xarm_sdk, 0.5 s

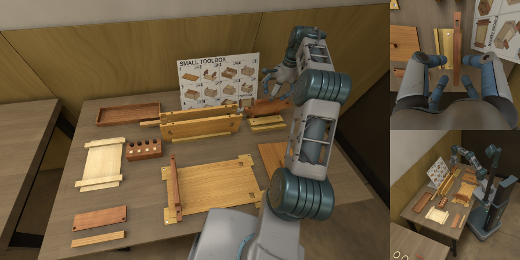R 719 73 982, -1 0 -100, 97 -23 -1, 54, tips 0 -37 157, 37 0 158, 0 37 158, -36 0 158. Base. Head 22 54. Camera 9 191 1542, 54 22 -81, 37 -93 0
arm.set_servo_cartesian([719.0, 73.3, 981.5, -179.3, 0.0, 76.9])
arm.set_gripper_position(288)
arm.move_thumb(0.0, -36.7, 157.2)
arm.move_index(36.5, 0.0, 157.6)
arm.move_middle(0.0, 36.6, 157.7)
arm.move_ring(-36.4, 0.0, 157.7)
base.move(0.0, 0.0, 0.0)
head.move(22.0, 54.0)

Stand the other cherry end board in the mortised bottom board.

arm.set_servo_cartesian([722.8, 72.5, 972.4, -179.8, -0.2, 76.4])
arm.move_thumb(0.0, -36.8, 157.1)
arm.move_index(36.6, 0.0, 157.6)
arm.move_middle(0.0, 36.7, 157.7)
arm.move_ring(-36.2, 0.0, 157.6)
base.move(0.2, 0.0, 0.0)
